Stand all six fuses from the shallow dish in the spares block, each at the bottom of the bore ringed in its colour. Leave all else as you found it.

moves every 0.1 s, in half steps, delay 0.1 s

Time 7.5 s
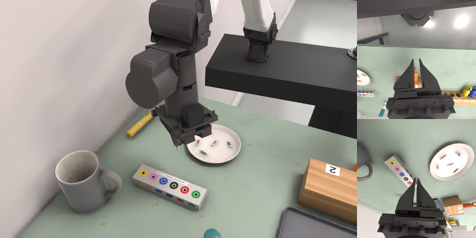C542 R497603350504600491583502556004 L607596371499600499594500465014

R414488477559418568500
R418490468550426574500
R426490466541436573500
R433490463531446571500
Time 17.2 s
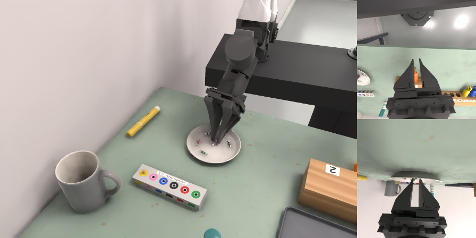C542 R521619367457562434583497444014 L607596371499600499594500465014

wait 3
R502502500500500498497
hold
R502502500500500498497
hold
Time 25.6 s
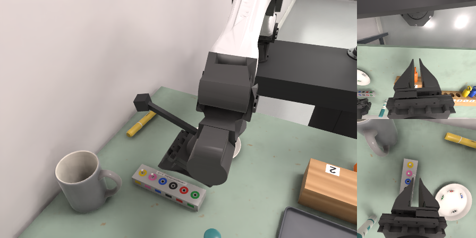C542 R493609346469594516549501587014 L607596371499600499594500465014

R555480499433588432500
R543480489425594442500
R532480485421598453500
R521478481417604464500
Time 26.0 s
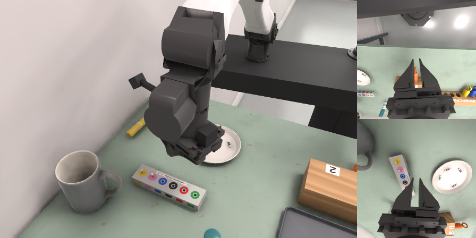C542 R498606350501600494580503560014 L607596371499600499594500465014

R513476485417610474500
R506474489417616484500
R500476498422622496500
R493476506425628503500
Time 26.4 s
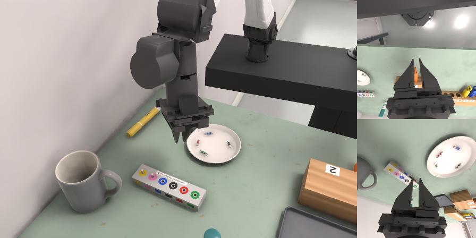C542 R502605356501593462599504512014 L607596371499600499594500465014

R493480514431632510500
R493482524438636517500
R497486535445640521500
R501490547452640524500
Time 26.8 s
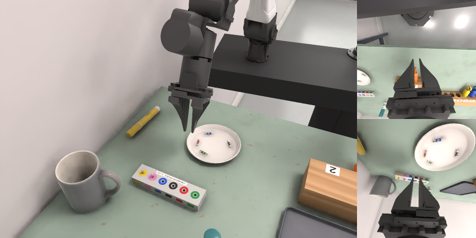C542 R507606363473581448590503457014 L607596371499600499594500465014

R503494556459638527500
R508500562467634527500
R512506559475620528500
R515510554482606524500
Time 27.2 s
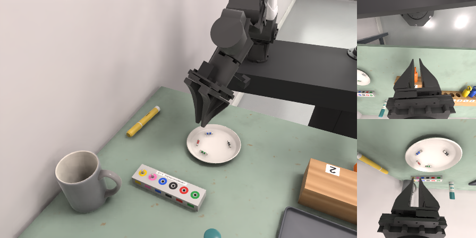C542 R513608371440571463553501415014 L607596371499600499594500465014

R516514550490588520500
R515516542495572515500
R512512528497556513500
R510512518496542509500
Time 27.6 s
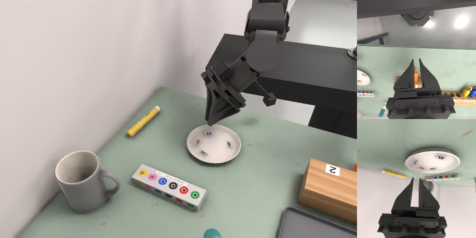C542 R517610374425564485519499402014 L607596371499600499594500465014

R506512511497530507500
R503510505
R500506502
R498502498498508502500
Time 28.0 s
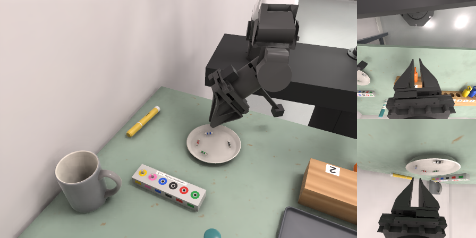C542 R518612375422562494506498400014 L607596371499600499594500465014

R498500500498504502500
R496500501
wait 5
R496506499498502502500
R495516497496502503500
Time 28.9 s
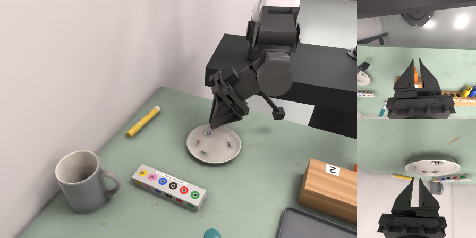C542 R518612374422562495504497400014 L607596371499600499594500465014

R496526499
R496532499496502503500
R496530501498502502500
R496524499
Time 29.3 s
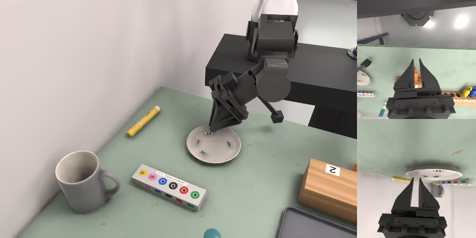C542 R518617376422562496504499400014 L607596371499600499594500465014

R496516499498502502500
R496510501
hold
hold
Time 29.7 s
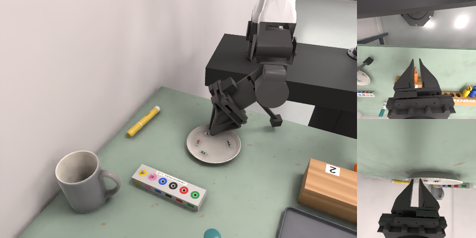C542 R518619376422562497503499400014 L607596371499600499594500465014

hold
hold
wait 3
R500502500500502502497
hold
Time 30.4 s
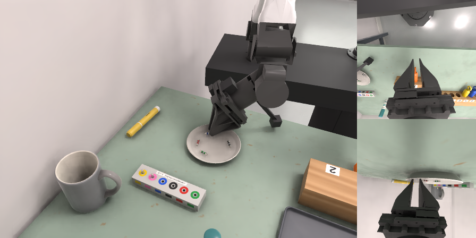C542 R518619376421562497503499400011 L607596371499600499594500465014

R500502500500502500497
hold
R500502502500500500497
hold
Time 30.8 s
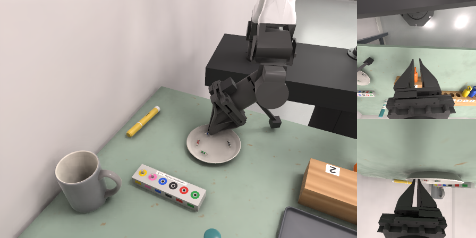C542 R518619376421561497503499400004 L607596371499600499594500465014

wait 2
R504492491501488496500
R506482478502472491507
R508466460503444487500
R511456445505414483500
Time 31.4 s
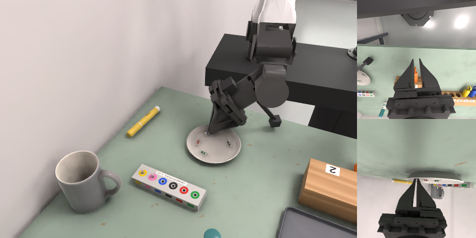C542 R518618375422562494507499400004 L607596371499600499594500465014

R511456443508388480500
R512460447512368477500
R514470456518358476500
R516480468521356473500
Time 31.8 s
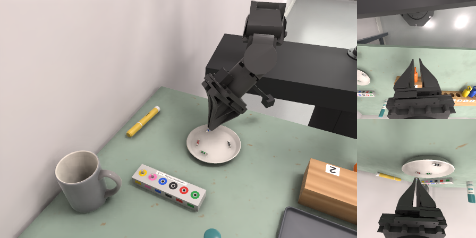C542 R517611371437570467545499411004 L607596371499600499594500465014

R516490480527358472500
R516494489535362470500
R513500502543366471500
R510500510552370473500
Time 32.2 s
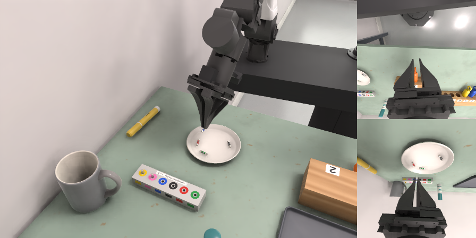C542 R513608366470579447586500450004 L607596371499600499594500465014

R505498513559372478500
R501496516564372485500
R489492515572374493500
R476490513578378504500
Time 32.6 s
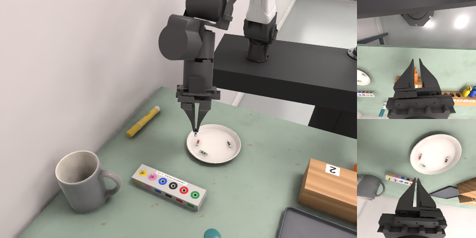C542 R508605361500591459600501502004 L607596371499600499594500465014

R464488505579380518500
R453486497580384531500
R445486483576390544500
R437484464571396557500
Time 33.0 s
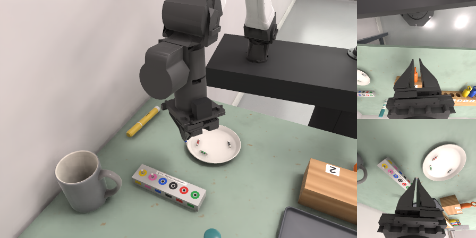C542 R502604353504599490585502553004 L607596371499600499594500465014

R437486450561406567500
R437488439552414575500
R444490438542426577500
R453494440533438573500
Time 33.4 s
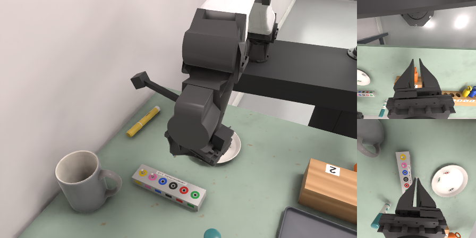C542 R496604343471595512548503588004 L607596371499600499594500465014

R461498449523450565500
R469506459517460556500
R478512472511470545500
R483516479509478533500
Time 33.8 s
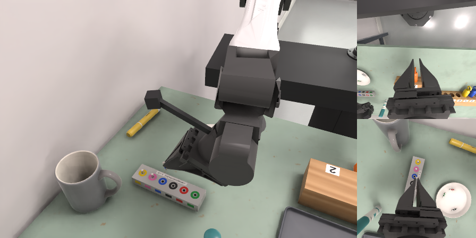C542 R493606338447584514529502596004 L607596371499600499594500465014

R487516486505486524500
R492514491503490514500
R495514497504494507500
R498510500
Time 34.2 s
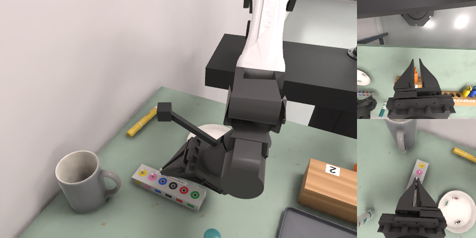C542 R492609338439578513521501598004 L607596371499600499594500465014

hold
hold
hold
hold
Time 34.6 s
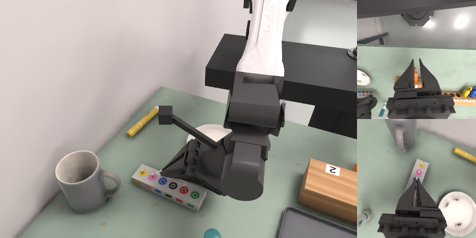C542 R492610338438578512521501598004 L607596371499600499594500465014

hold
R498500498
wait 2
R495502497501498506500
R495504495500498510500
R495508497500498512500
R498510498500496512500
R498510500502498510500
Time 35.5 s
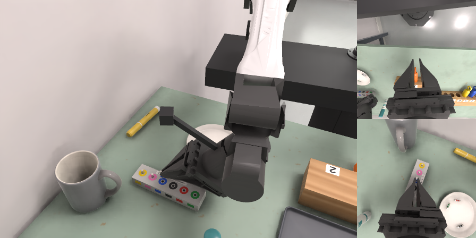C542 R492611338436576512521501598004 L607596371499600499594500465014

R498508500
R498504498501498506500
R498502500
hold
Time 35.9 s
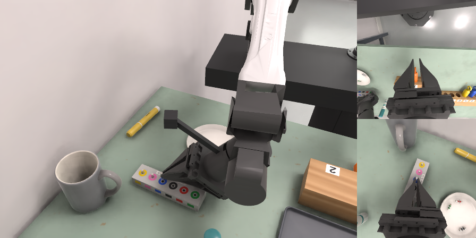C542 R492612338435575512520501598004 L607596371499600499594500465014

hold
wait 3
R497502496500500500500
R497508496500500498500
R497512496
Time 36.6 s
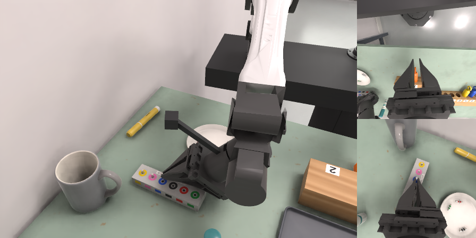C542 R492612338434574512520502598004 L607596371499600499594500465014

R500518498
R502520498
R502520498
R502518500
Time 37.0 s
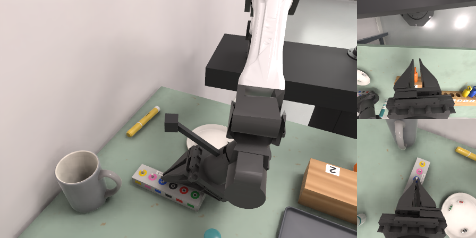C542 R492614338434574513520501598004 L607596371499600499594500465014

hold
hold
hold
R502508498499498496510
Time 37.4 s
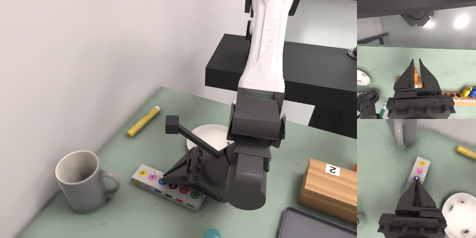C542 R492615338434574513520501598004 L607596371499600499594500465014

hold
R502508498
hold
hold
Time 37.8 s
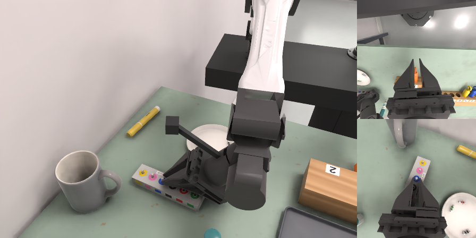C542 R492615338435575512520501598014 L607596371499600499594500465014

hold
R511498512502504489500
R520490527504512481500
R539482543503524463500
R558474553497538447500
R574472552488550433500
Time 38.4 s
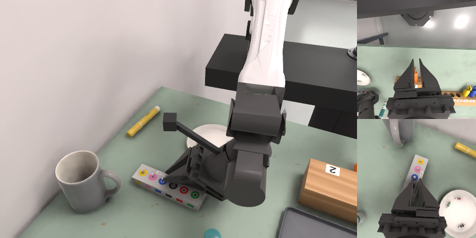C542 R494612340443581515526500596014 L607596371499600499594500465014

R587476547478560423500
R589482537467564419500
R589486525457566419500
R582488512447564421500
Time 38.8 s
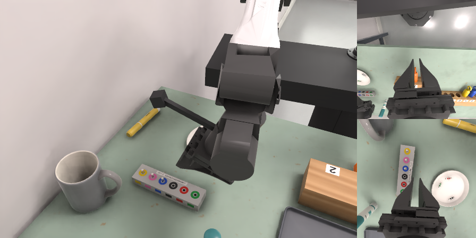C542 R503608345475596513550501586014 L607596371499600499594500465014

R575490499438562425500
R567490490431562430500
R560488484426560438500
R553484481421560443500
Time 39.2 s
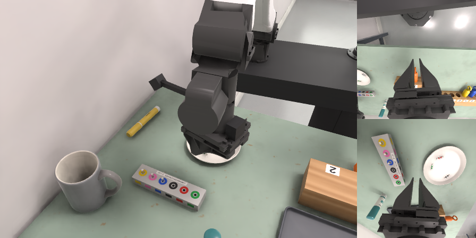C542 R511606350507599490574501567014 L607596371499600499594500465014

R545480483416560450500
R542478487414558456500
R537476492415558462500
R535480499418554470500
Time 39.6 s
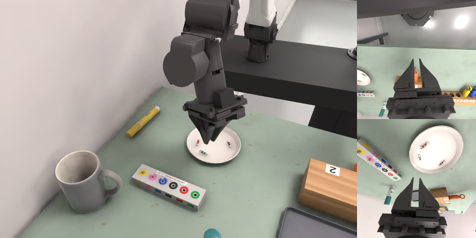C542 R518606356520587456591501542014 L607596371499600499594500465014

R531482504426550478500
R528488507438542484500
R524492505447536488500
R517496505458528492500
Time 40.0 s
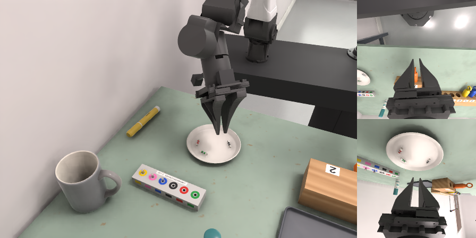C542 R525608363515571431598499521014 L607596371499600499594500465014

R516502507468522494500
R509506506481516498500
R503512505489512498500
R501510504496508499500
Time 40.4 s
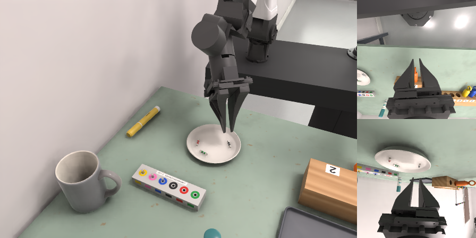C542 R528611367511564424599498512014 L607596371499600499594500465014

R499510504
R498508502500504500500
hold
hold
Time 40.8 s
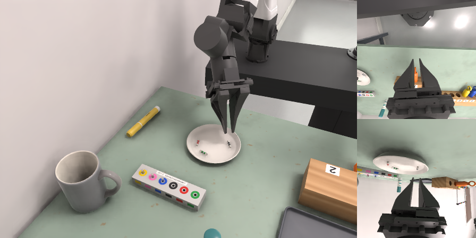C542 R529613368510564424599497511014 L607596371499600499594500465014

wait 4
R496504493496498503500
R497510486493494506500
R499520486491492506500
R502528487
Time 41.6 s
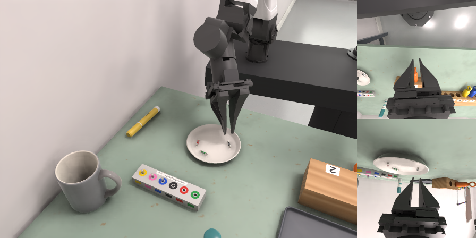C542 R529614367510564424599497511014 L607596371499600499594500465014

R502526489491492504500
R502520491493494504500
R502512491
R503506493494496501500
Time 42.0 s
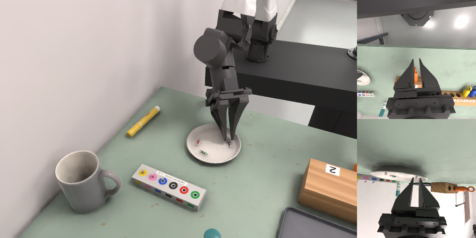C542 R529619367512564424599497513014 L607596371499600499594500465014

R501502494496496501500
hold
hold
hold
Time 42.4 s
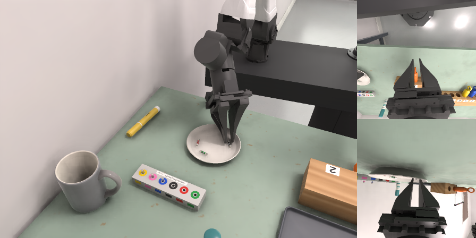C542 R529620367512562423599498514014 L607596371499600499594500465014

hold
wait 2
R502502502500498500497
hold
R502502502500498500497
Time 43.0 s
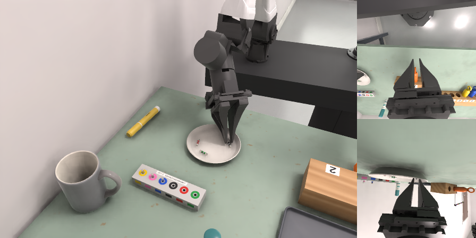C542 R529620367512562423599498514011 L607596371499600499594500465014

hold
R502502502500498500497
hold
hold
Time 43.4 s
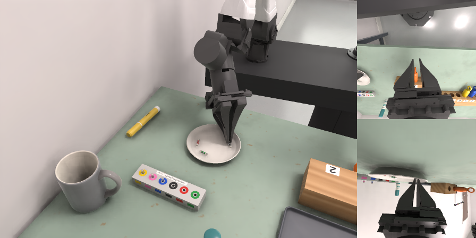C542 R529620367512562423599498514004 L607596371499600499594500465014

hold
R516504517511494496500
R528502535525488493507
R526494550544478493500
R516482558560468496500
R496474552577454505500
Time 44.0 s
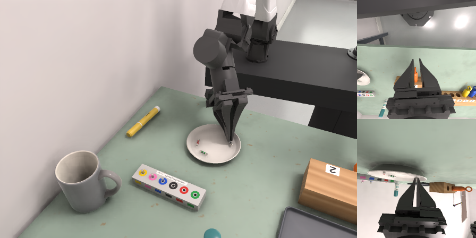C542 R530617367516567427598497518004 L607596371499600499594500465014

R479468545586442513500
R466468533590434522500
R454468524590430529500
R448468515587428537500
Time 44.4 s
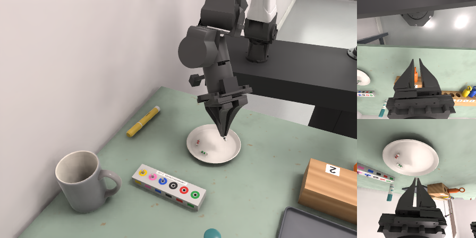C542 R523609362522586453592498539004 L607596371499600499594500465014

R440470504585428544500
R434472495580428551500
R428474486573430559500
R423476473567430566500
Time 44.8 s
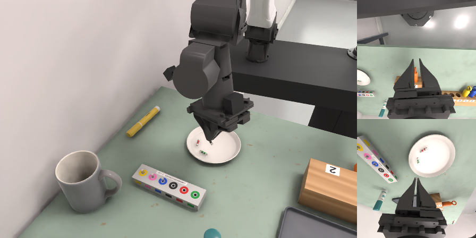C542 R515605354511599488575500566004 L607596371499600499594500465014

R420478459558432572500
R421482445548432576500
R426484436538436578500
R436490436531440573500
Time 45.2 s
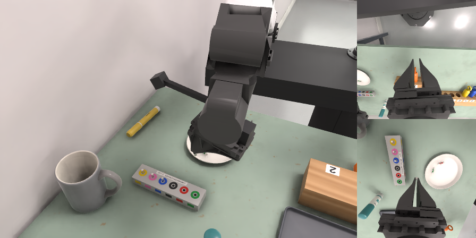C542 R506604345480597510551502586004 L607596371499600499594500465014

R444498438522446569500
R454504444516454560500
R462512453510462549500
R470516463508472537500
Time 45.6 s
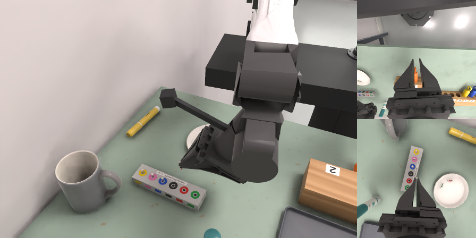C542 R500606337448585512525502597004 L607596371499600499594500465014

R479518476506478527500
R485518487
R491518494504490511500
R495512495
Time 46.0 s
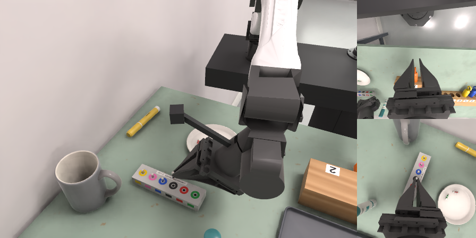C542 R498609336440579510518501598004 L607596371499600499594500465014

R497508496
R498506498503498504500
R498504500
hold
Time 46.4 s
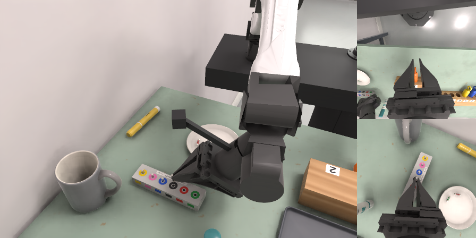C542 R498610335439579510516500599004 L607596371499600499594500465014

hold
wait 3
R495498497498500509500
R493498495493502516500
R493502495492502522500
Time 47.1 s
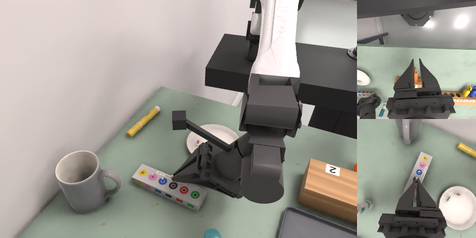C542 R498611335438578510516501599004 L607596371499600499594500465014

R493504495493504524500
R495506497
R498506500495502515500
hold
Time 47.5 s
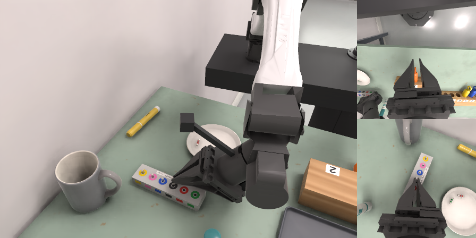C542 R498612335432573509516503599004 L607596371499600499594500465014

hold
hold
R497494496497502505500
hold
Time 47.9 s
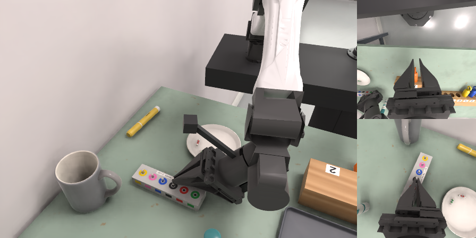C542 R498612335431572508516504599004 L607596371499600499594500465014

R498496498
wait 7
R496500501
R496502501
R498510498498502500500
R502516498498502498500
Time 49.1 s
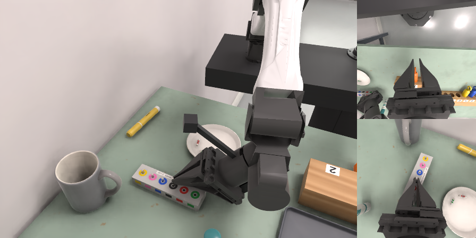C542 R498613335431572509517504599004 L607596371499600499594500465014

R502520498
R502520498
hold
R502514498
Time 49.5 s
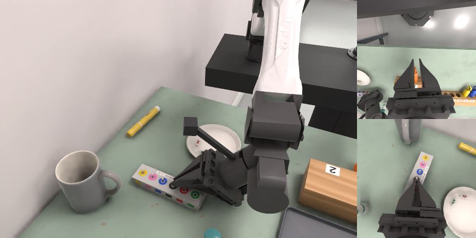C542 R498614335431572509517504598004 L607596371499600499594500465014

hold
hold
R502508498498500498510
hold
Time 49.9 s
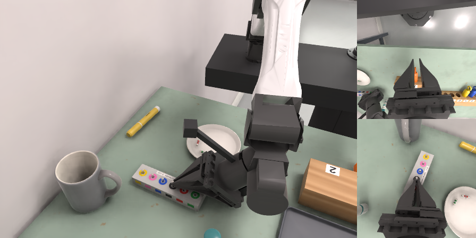C542 R498615335431572509517504598004 L607596371499600499594500465014

hold
hold
hold
hold
